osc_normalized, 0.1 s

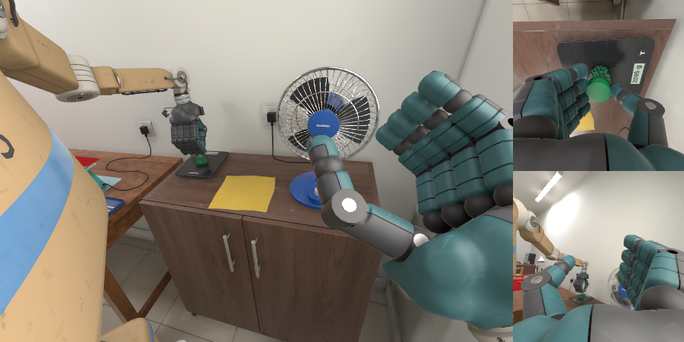R 413 -71 382, 2 83 56, 99 -10 11, 90, tips 0 -60 180, 43 56 183, 14 56 183, -14 56 183, -43 56 183. L 355 691 101, 4 -13 -99, 71 70 -7, 39, tips 0 36 180, 43 -30 183, 14 -30 183, -14 -30 183, -43 -30 183. Camera 202 -227 495, 35 78 -52, 89 -45 -9

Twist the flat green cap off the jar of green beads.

[0.003, 0.000, -0.001, 0.000, 0.000, 0.000, -0.15, 0.000, 0.000, 0.000, 0.000, 0.000, 0.000, 0.000, 0.000, 0.000, 0.000, 0.000, 0.000, 0.000, 0.000, 0.000, 0.002, -0.004, -0.006, -0.002, 0.003, 0.167, 0.69, 0.000, 0.000, 0.000, 0.000, 0.000, 0.000, 0.000, 0.000, 0.000, 0.000, 0.000, 0.000, 0.000, 0.000, 0.000]
